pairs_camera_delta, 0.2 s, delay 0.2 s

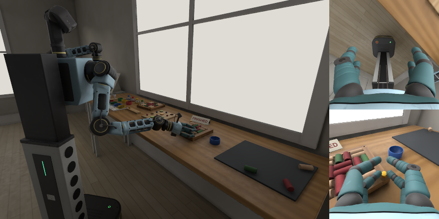R 166 131 1016, 94 25 22, 15 29 -95, 10, tips 19 -13 131, 19 13 131, -19 13 131, -19 -13 131. L -463 -206 1227, 0 96 29, 98 6 -20, 112, tips 19 66 131, 19 -66 131, -19 -66 131, -19 66 131. Base. Camera 1283, 0 -96 -29

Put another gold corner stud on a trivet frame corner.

R: position x=+0 y=+0 z=+0 grip=+8 thumb thumb_x=+0 thumb_y=-4 thumb_z=+0 index index_x=+0 index_y=+5 index_z=+0 middle middle_x=+0 middle_y=-3 middle_z=-3 ring ring_x=+0 ring_y=+3 ring_z=-2 | L: position x=+0 y=+0 z=+0
